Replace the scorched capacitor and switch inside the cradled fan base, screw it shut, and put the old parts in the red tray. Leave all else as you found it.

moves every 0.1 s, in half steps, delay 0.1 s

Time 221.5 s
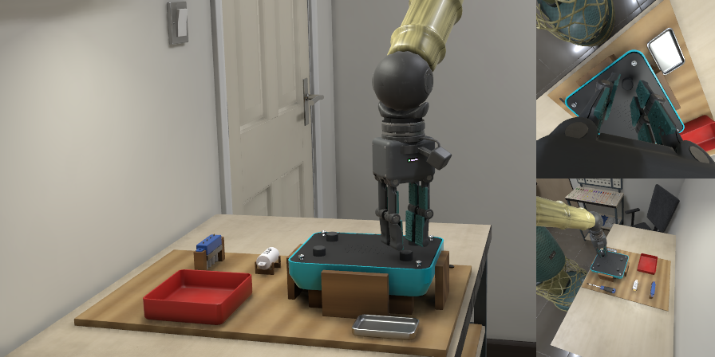C512 R545589573500600500407500464038e602466653

R483492598500466500500e520536601
R477502606500456500500e518546610
R478502608500450500500e522550606
R480500607500446500500e526554601
R480500607502446499500e531554595
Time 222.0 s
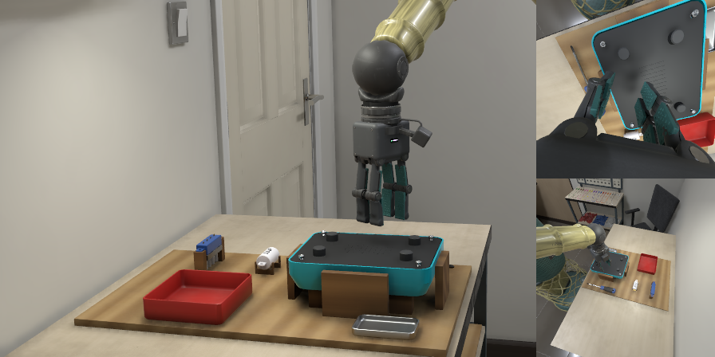C512 R540587599500600499425500433046e608476679

R480500607502448499500e533556588
R480502601500450500500e532554580
R485508578501454502500e523544560
R491514551503462501500e510534539
R495510523503478501500e503518516
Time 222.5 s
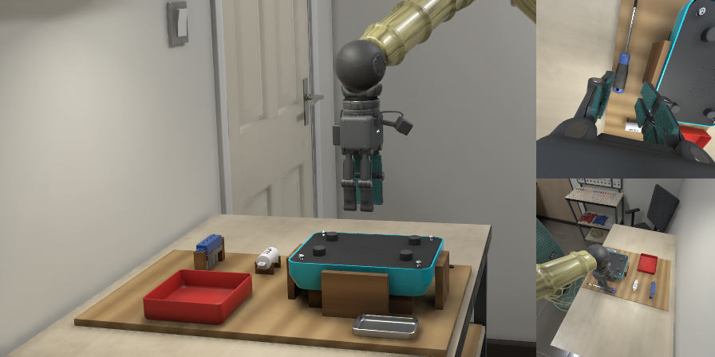C512 R535588624500600499460499408046e616490702

R497502505502492499500
hold
hold
hold
R501524497500502500500
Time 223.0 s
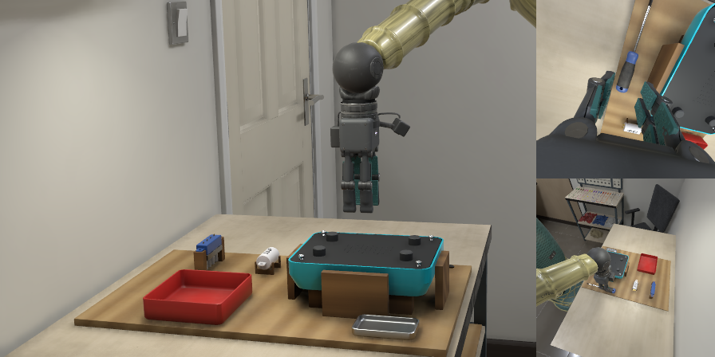C512 R535590627501600500469500405046e617493704

R503550497500504500500
R504570499e475522502
R503576501500502500500e472528505
R504574499e473524500
R501562497e473520496
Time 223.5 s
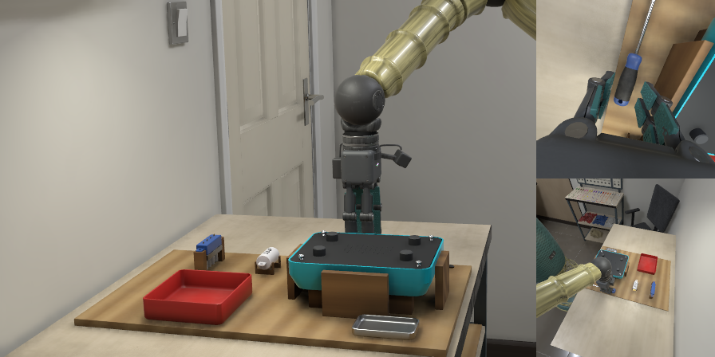C512 R535605627501600500467500406046e612497704

R501546497e481516500
R500528500
R503514501
hold
hold
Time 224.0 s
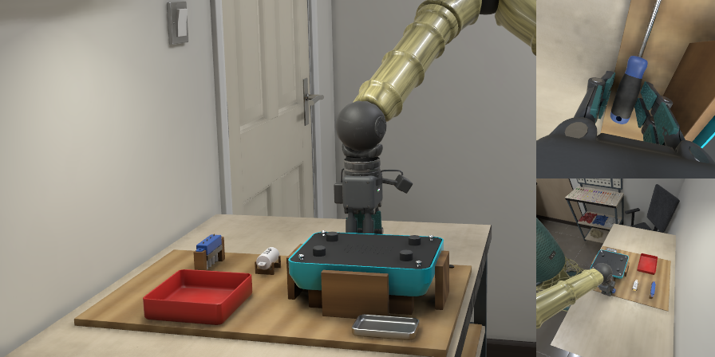C512 R535615627501600500467500406046e607500704

hold
R499500498500500500460
R499500498500500500460
R500498500500500500460
R500498500500500500490
R500500500500500500490
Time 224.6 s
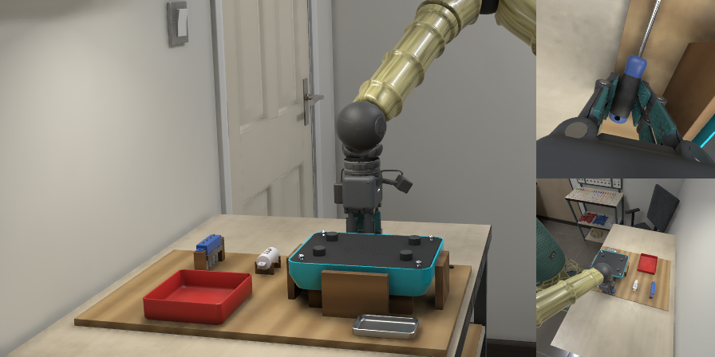C512 R535615626501600500467500406032e607500704

R499500498500500500490
hold
hold
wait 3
R499480504501502502500
R499462511505508503500
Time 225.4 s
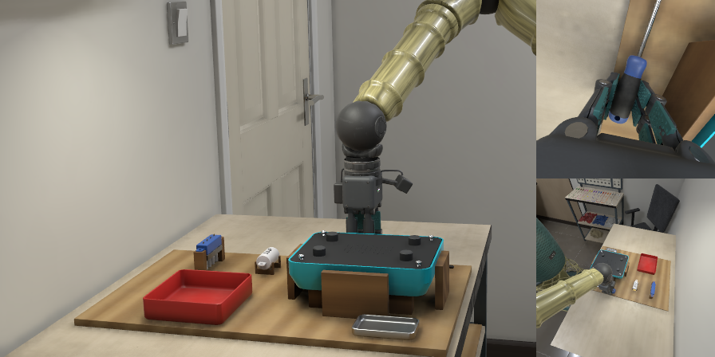C512 R535615626501600500467500406032e607500703

R498458528513524506500e524464488
R498462545522540510500e524452477
R499464551525548511500
R505466549526552510500
R512464543526552510500e514438447
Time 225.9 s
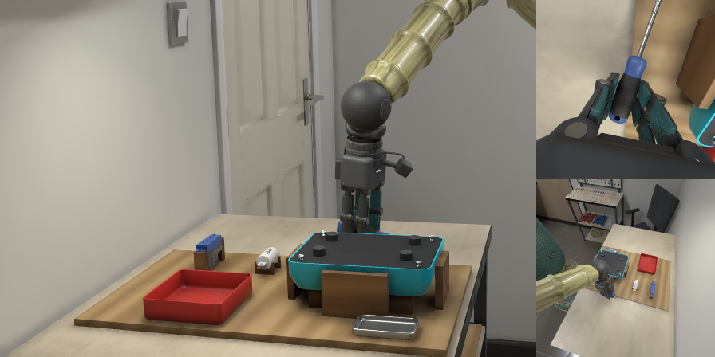C512 R535605635495599513443508418032e614490699

R516464537527550512500e512442446
R520464529527550512500e508442439
R522464522527550512500e503444430
R525466513526550510500e499446425
R527466506526550510500e493450420
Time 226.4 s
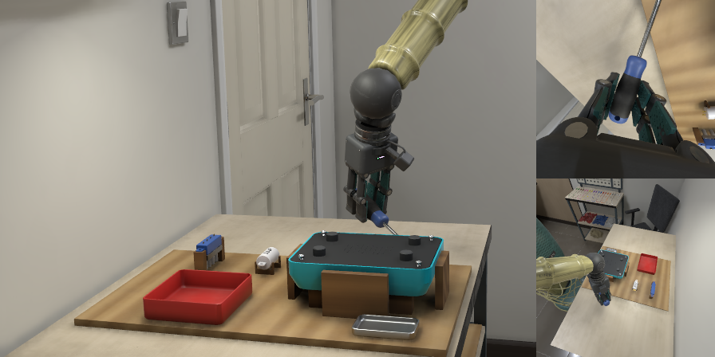C512 R539597644496593536413515452032e617474685

R527468500526552510500e489454413
R527470493526550510500e486460412
R527472485527550512500e481464409
R526474477525550511500e479470408
R519486469522542510500e472482414
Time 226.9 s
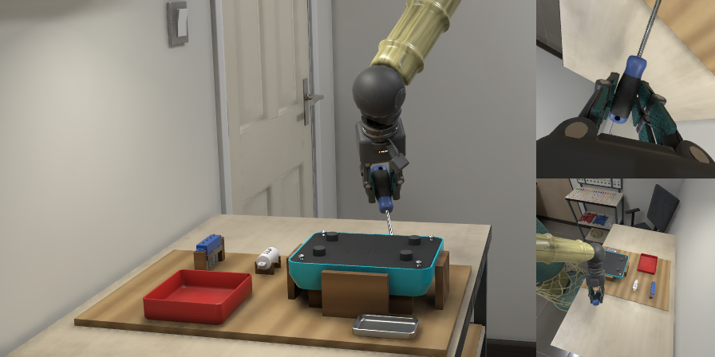C512 R547587645510580559400508506032e615462662

R512500467517534507500
R502510474509518503500
R499512484503506501500
R500508494
hold
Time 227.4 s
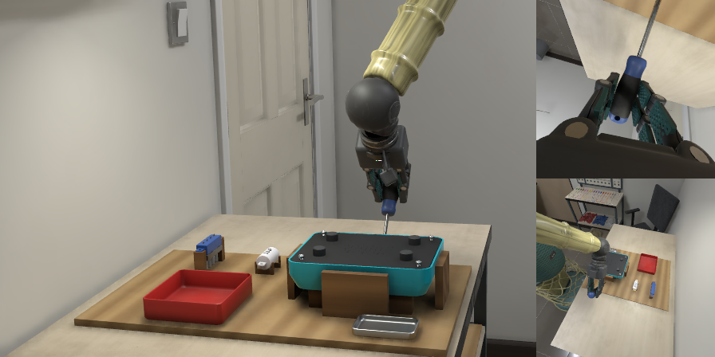C512 R549587638521573565405500531032e608460646

hold
hold
R496494489490500503500
R493488479481500506500e522500541
R491478473473500509500e534500560
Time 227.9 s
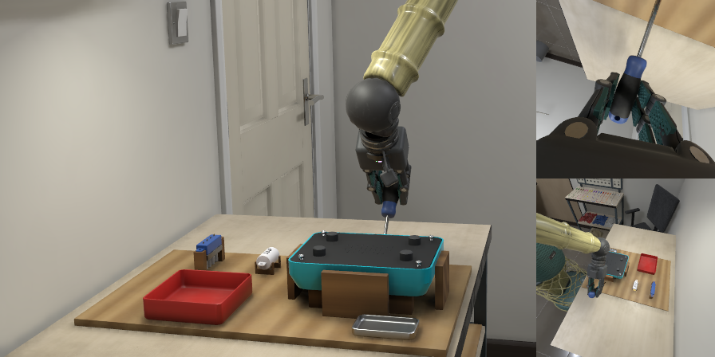C512 R549587637521575563405500531032e609460647

R491474471468500510500e544502570
R490474468464500512500e547506580
R490476470462500512500e542512579
R491480471463500510500e537518576
R488482470464500512500e535522575
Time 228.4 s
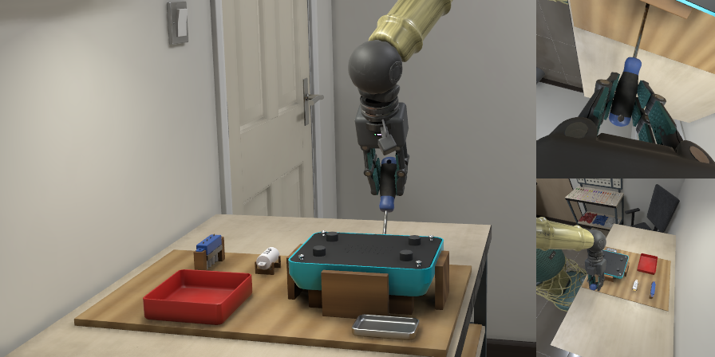C512 R547581629513591540405500531031e619460664

R488484470464502512500e532526574
R490486470464502512500e528530573
R491488471464500512500e526536574
R491490471464500512500e525540572
R493492477464500512500e525544572
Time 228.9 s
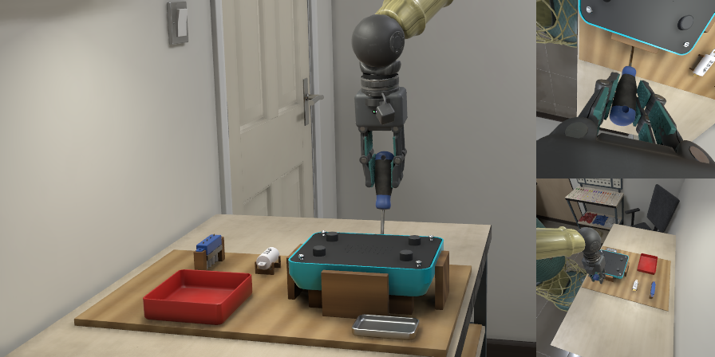C512 R544577621503600509405501531031e626467683

R494494481466500511500e525546572
R498496488470500510500e523544564
R501500496477500507500e518538551
R499500498487500506500
R499492496496500501500
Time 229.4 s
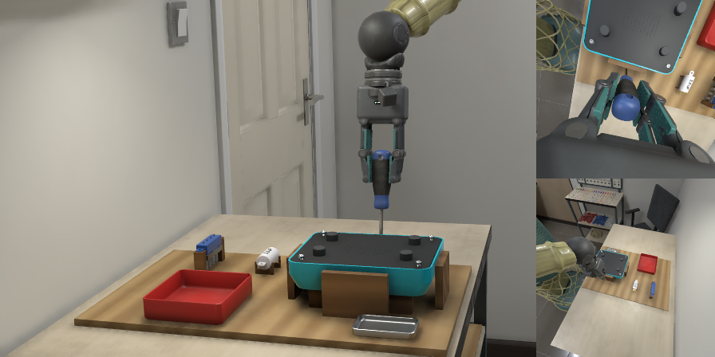C512 R543576618495599484405501531031e632477699

R497452490510500497500e502476474
R496408487519500494500e504448442
R494388483525500492500e505436425
R494392483525500492500e501442424
R497434490517500494500e499466450
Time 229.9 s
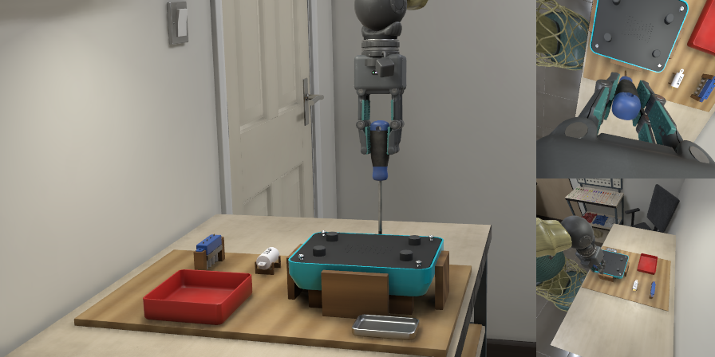C512 R542560615498600491405501531031e634469691

R499476498e498488480
Re496498495
hold
hold
R499500498502500499500
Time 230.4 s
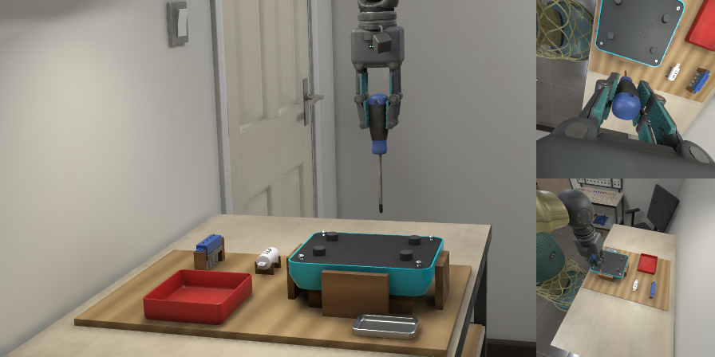C512 R542552614500600499405501531031e635465685

hold
R490498489
R476498472e471498476
R463498457e457496465
R455498451e453496458
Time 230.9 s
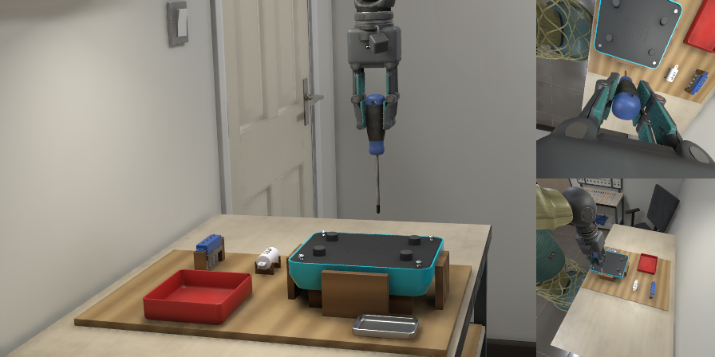C512 R539551612501600499405501531031e631464681

R454498450501502502500e450496455
R455496451e452498456
R455496451e454500456
R455496451e454502456
R454498450e454502454
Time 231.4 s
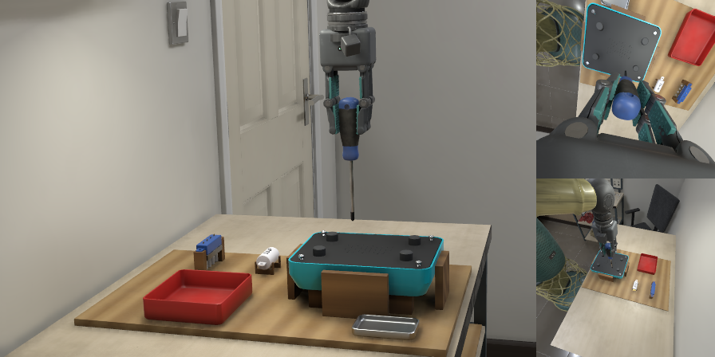C512 R527551599500600500405500532031e618464670

R454498450e456504453
R455498451e456506455
R455496451e458508455
R455496451e460508454
R457498451e457510453
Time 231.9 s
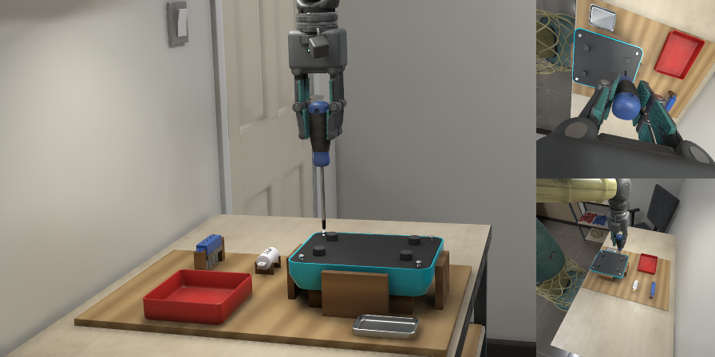C512 R514550585500600500405500532031e606465657

R461498458500502500500e464510459
R471498469
R483498480
hold
hold
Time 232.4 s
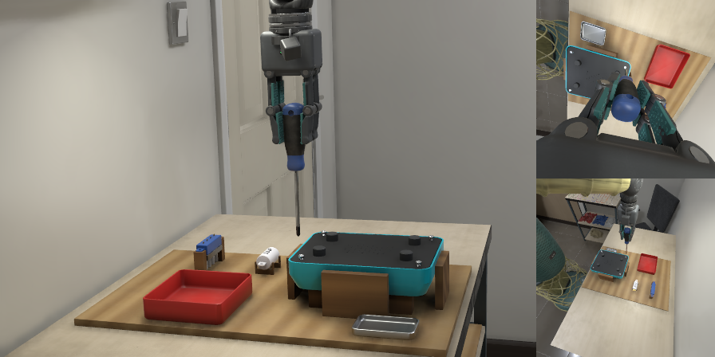C512 R505549575501600500405501533031e598467647

hold
hold
hold
R504516501
R509532503
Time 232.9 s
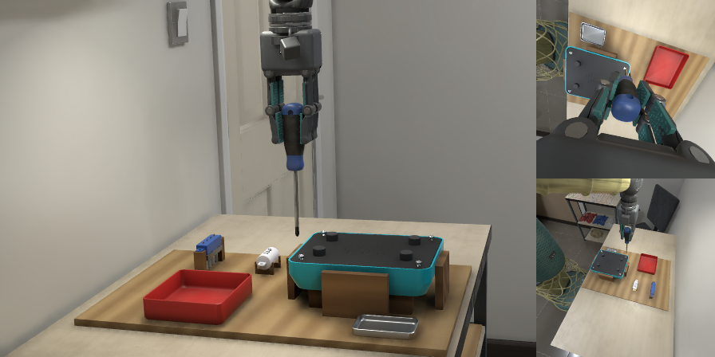C512 R505550575500600500405500533031e598467647

R508524504
R503506501
hold
hold
hold
R502504499
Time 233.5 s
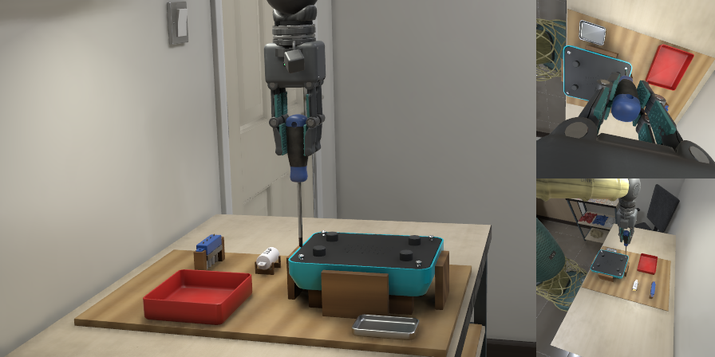C512 R506554576500600500405500533031e598467647

R502508499e496504506
R500512500e496506506
R500512500e497504503
R500510500
R499508498
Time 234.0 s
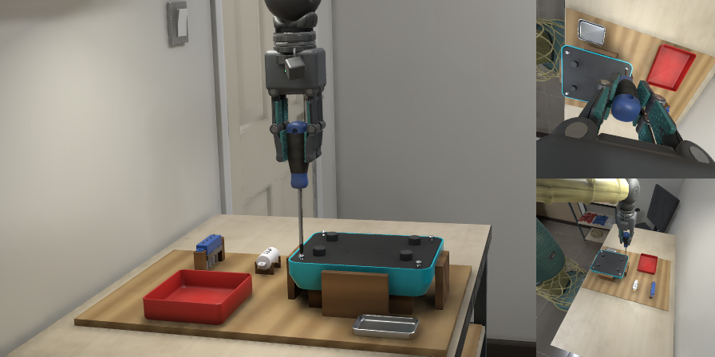C512 R507557576500600500405500533031e597468648

R500508500
R500504500
hold
hold
R501504497
R499506498500492500500
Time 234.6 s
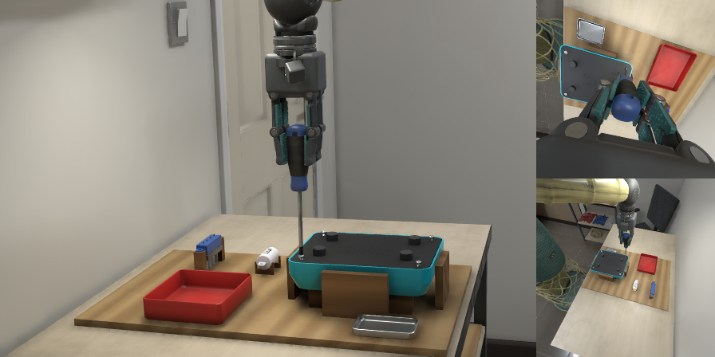C512 R506558576500600500405500533031e596468648

R497508499500450500500e482526529
R496508499498408501500e468548552
R494508502497388499500e462558558
R494508500497382499500e460560553
R495506497500386500500e463556543
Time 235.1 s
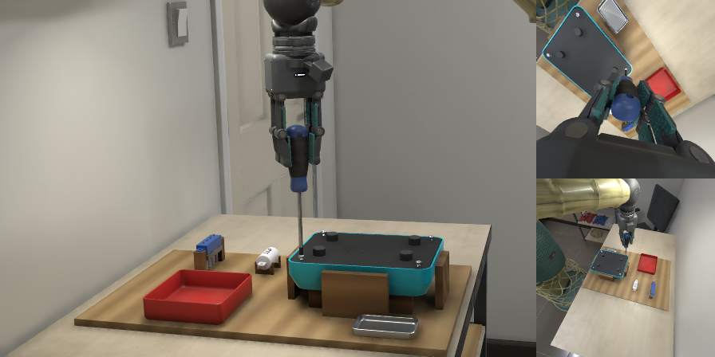C512 R506558576500600500406500465031e591476656

R496506495500388500500
R498506494498388501500e469554535
R501506496498388501500e470556537
R501506496498388501500
R501506496497388499500e474554529
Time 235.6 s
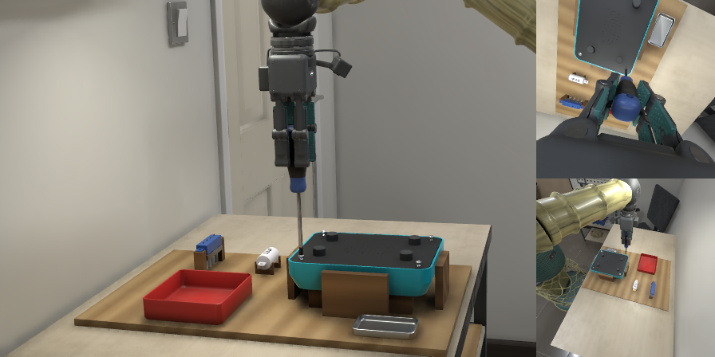C512 R505558575500600501473501404031e583489665

R503506497497388499500e471556528
R503506497497386499500e474554525
R504506499497388499500e478550522
R504506499499392498500e479548519
R503506501499394498500e480548517
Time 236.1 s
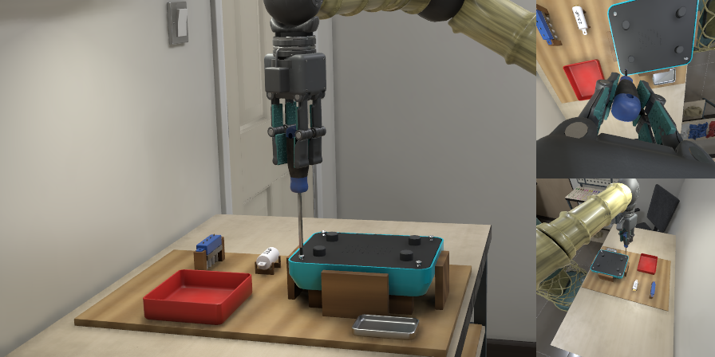C512 R506558574499600500577501436031e577502671

R501506502499392498500
R501506502499394498500e481544512
R500506500500392500500e480546511
R500506500500392500500e482542508
R500506500500394500500e483540506
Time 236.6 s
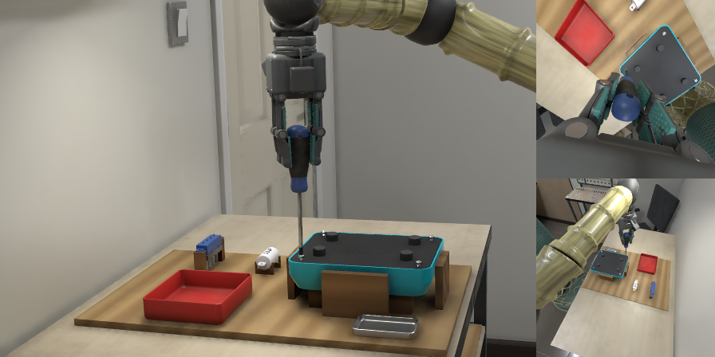C512 R506558574500600500595500530031e572513674

R500506500500394500500e485538505
R500506500500392500500e485540505
R498506501500392500500
R497506499498394501500e487536504
R499506498499394503500e487540504
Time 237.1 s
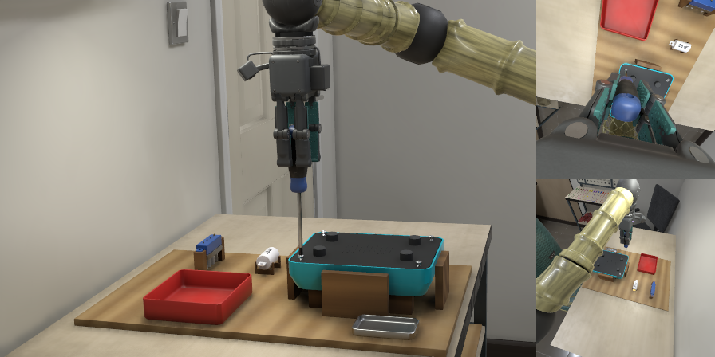C512 R506558575501600500527499596031e568522675

R499506498498412501500
R499506498498456501500
hold
R499506498498498501500
hold
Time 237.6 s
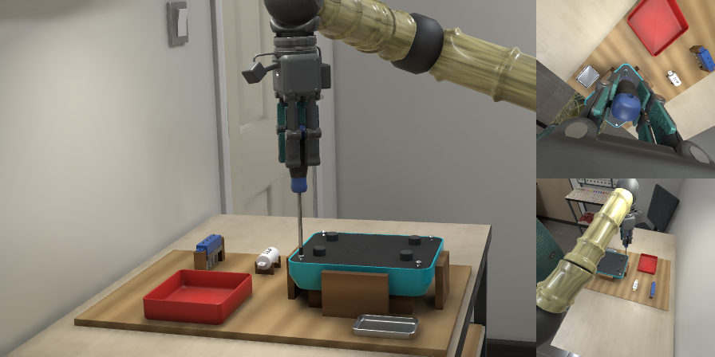C512 R506558575500600501478499597031e566526675

hold
R499498498497468499500e509482503
R499492498497434499500
R499484498498422501500
R502484499498434501500e494514500
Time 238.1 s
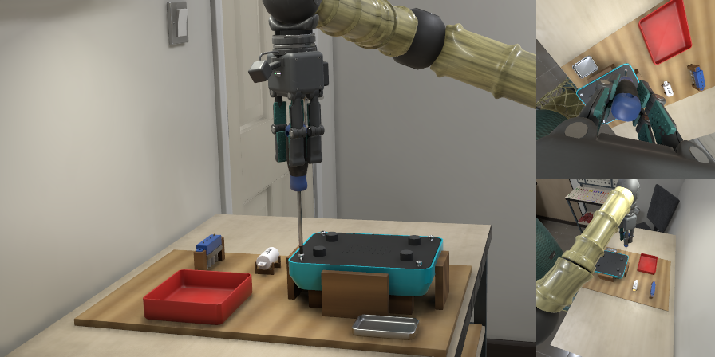C512 R506557574500600500448500585031e567524674

R513486496500496500500e501500502
R527490491500562500500e512476505
R538490488500592500500e521460506
R544492486500594500500e523458507
R546496485499594498500e523458505
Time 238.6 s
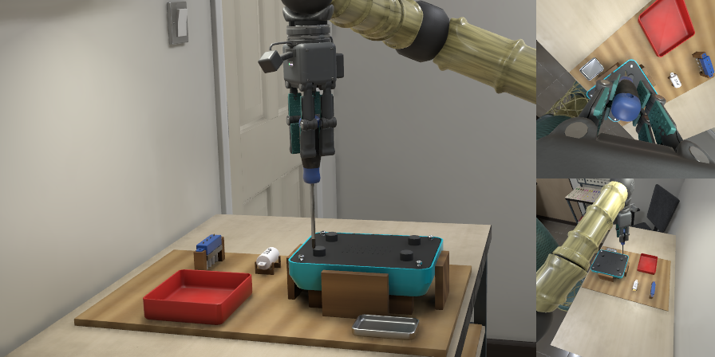C512 R512554572500600500475500597031e569521675

R548496485499594498500e525456505
R550496484499594498500e526454502
R550494484499596498500e528452502
R550494484499596498500e531448498
R550496484502598499500e534444495
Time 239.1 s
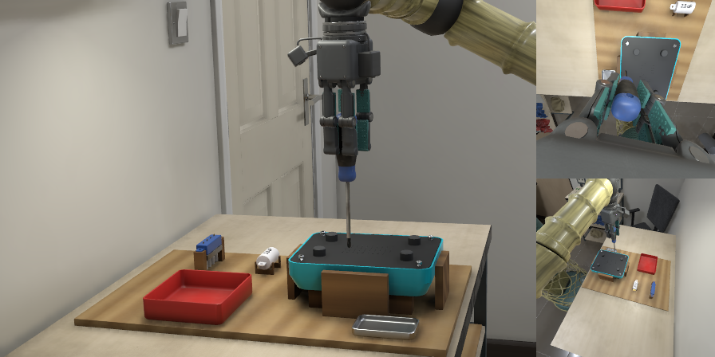C512 R525553568500600500560500580031e576508676

R550496484502598499500e535444493
R550494484499598498500e537442492
R550494484499598498500e541438489
R550494484499600498500e546436485
R551496483500602500500e551434482
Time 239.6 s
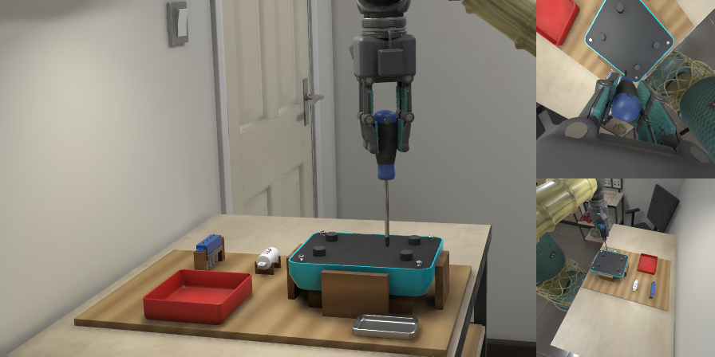C512 R539552564500600500600500501031e586492674

R546496485500604500500e553432477
R534496489499604498500e552432473
R519496494499584498500e541448476
R506498498500540500500
R501500502500510500500
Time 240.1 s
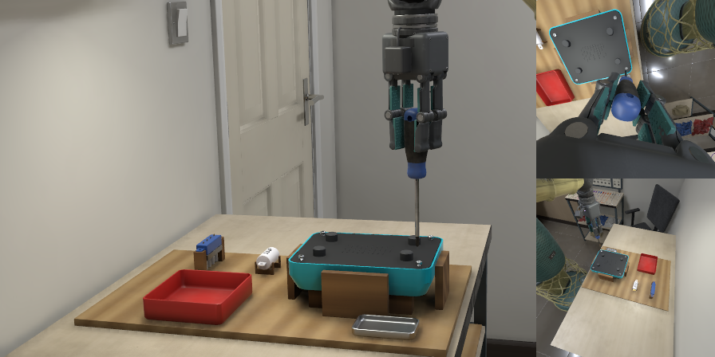C512 R548552561500600500568500427031e599475668

hold
hold
hold
hold
hold
R501510497
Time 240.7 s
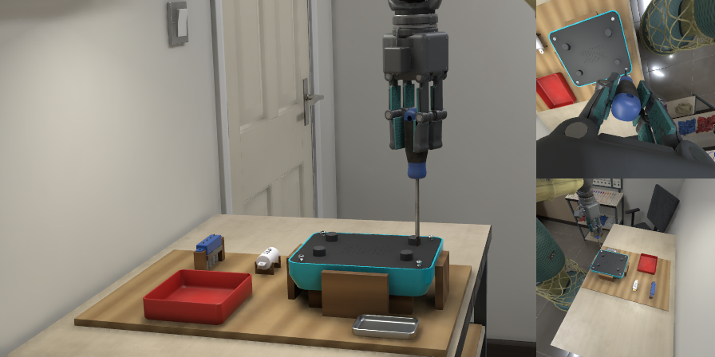C512 R548552561500600500565500424031e600475668

R503520497502500499500
R501522497
R501520497
R502516499
R500512500
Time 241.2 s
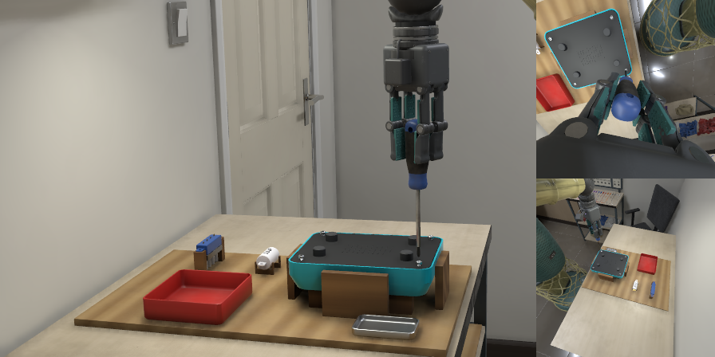C512 R548556561500600500565500424031e599475667

R500508500
R502506499500492500500e492512507
R502504499500456500500e476532516
R501504497500416500500
R501504497500394500500e455562529
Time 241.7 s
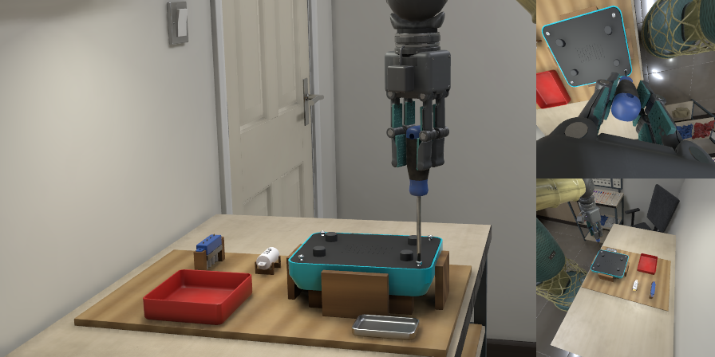C512 R549558561500600500574501432032e596478668

R502504499500390500500
R502504499499390498500e455566525
R504504499500388500500
R502502499500382500500e456568520
R503502501500386500500
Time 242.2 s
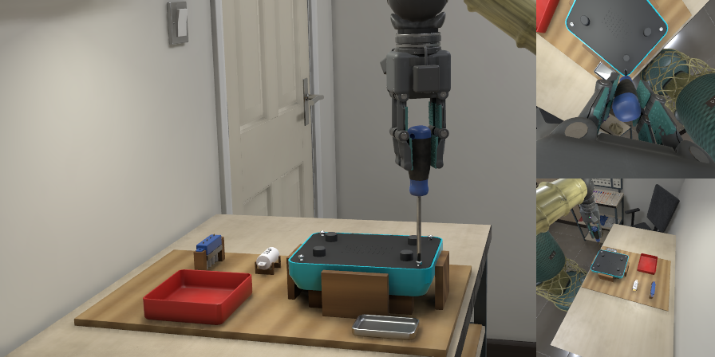C512 R549558561500600500598500522031e586493674

R501502502500390500490e463564514
R501502502500392500490
R500504500500392500472e466560507
R500502500500390500500
R500502500500388500500e467560502
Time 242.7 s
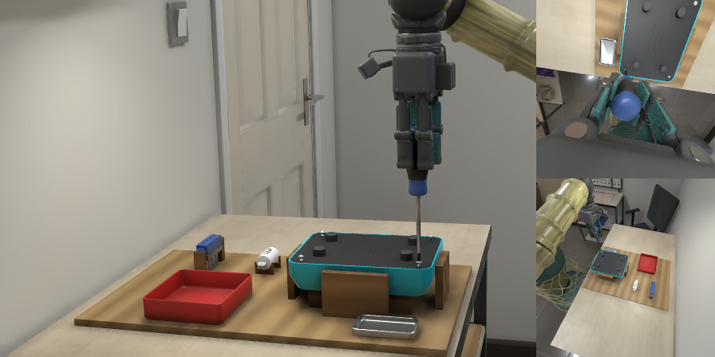C512 R549558561500600500534500594031e577508678

R500502500500390500500
R499502498498390501500e470560499
R501502497500390500500
R501502497500402500500e475550495
hold
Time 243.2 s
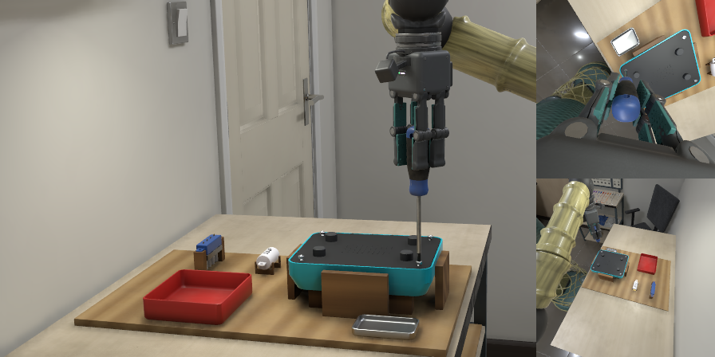C512 R549558562499600500445499584031e570521678

hold
R502502499500486500500
hold
R500500500499490498500
R502496499500464500500
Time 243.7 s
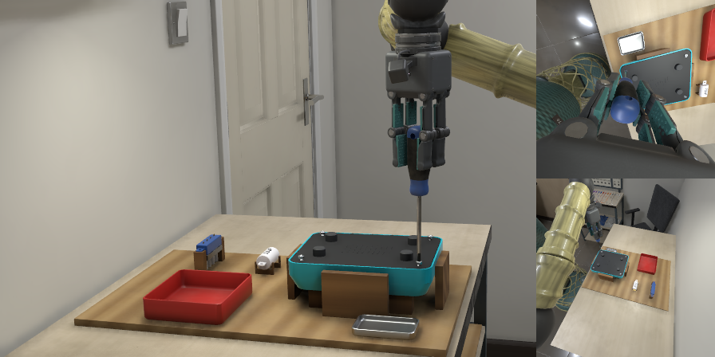C512 R549558561500600500433500574031e569524677

R502488499500434500500e485526492
R501482497500420500500e482532489
R500480500500430500500e486524490
R503484510500498500500e506494504
R508486518500568500500e526464521
